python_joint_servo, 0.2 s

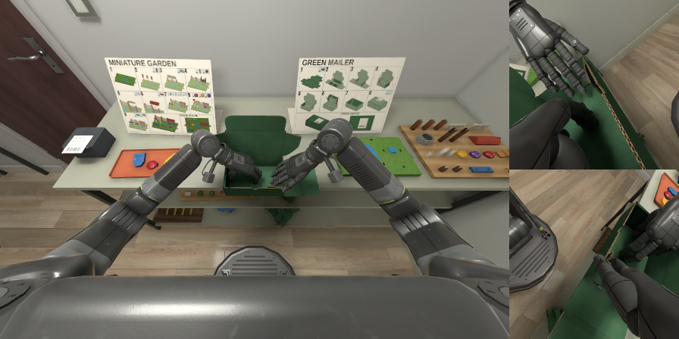R joints 35 35 -37 114 63 -100 -37, 366 -165 854, 0 -32 -95, 1 95 -32, 29, tips 56 104 74, 26 144 96, 4 150 106, -18 145 98, -40 123 85. L joints 36 25 -44 100 67 -79 -43, 397 38 817, 1 0 -100, 1 100 0, 62, tips 15 -9 124, 24 -86 125, 6 -86 125, -10 -41 66, -21 -39 60. Torso joints 303. Base. Head 0 55. Camera 76 0 1381, 55 0 -84, 0 -100 0
right.servo_j([0.612, 0.613, -0.654, 1.982, 1.102, -1.739, -0.650])
right.gripper.move(0.029)
right.move_thumb(0.056, 0.104, 0.074)
right.move_index(0.026, 0.144, 0.096)
right.move_middle(0.004, 0.150, 0.106)
right.move_ring(-0.018, 0.145, 0.098)
right.move_little(-0.040, 0.123, 0.085)
left.servo_j([0.622, 0.431, -0.770, 1.748, 1.161, -1.375, -0.748])
left.gripper.move(0.062)
left.move_thumb(0.015, -0.009, 0.124)
left.move_index(0.024, -0.086, 0.125)
left.move_middle(0.006, -0.086, 0.125)
left.move_ring(-0.010, -0.041, 0.066)
left.move_little(-0.021, -0.039, 0.060)
torso.move(0.303)
base.move(0.000, 0.000, 0.000)
head.move(-0.001, 0.960)

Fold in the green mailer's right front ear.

right.servo_j([0.608, 0.635, -0.627, 1.971, 1.132, -1.727, -0.680])
right.gripper.move(0.030)
right.move_thumb(0.056, 0.104, 0.075)
right.move_index(0.027, 0.145, 0.095)
right.move_middle(0.004, 0.151, 0.105)
right.move_little(-0.039, 0.123, 0.086)
left.servo_j([0.619, 0.426, -0.788, 1.723, 1.142, -1.378, -0.754])
left.gripper.move(0.064)
left.move_thumb(0.014, -0.009, 0.124)
left.move_index(0.024, -0.088, 0.125)
left.move_middle(0.006, -0.089, 0.127)
left.move_ring(-0.010, -0.041, 0.065)
